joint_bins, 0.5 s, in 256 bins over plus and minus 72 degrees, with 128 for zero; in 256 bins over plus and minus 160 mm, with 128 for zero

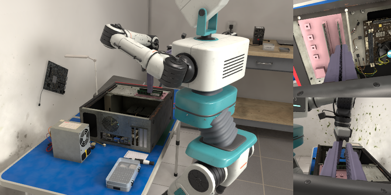R joints 89 62 -105 72 4 93 -105, 446 -224 353, -23 97 0, 97 23 0, 16. L joints 108 8 -105 97 -73 77 -73, 393 -23 206, -1 0 -100, -39 92 1, 2. Torso joints 313. Base. Camera -555 1032 739, 63 -68 -38, -73 -68 1

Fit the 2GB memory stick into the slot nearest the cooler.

128 128 128 128 128 128 128 32 129 128 129 128 129 129 128 0 128 128 128 128
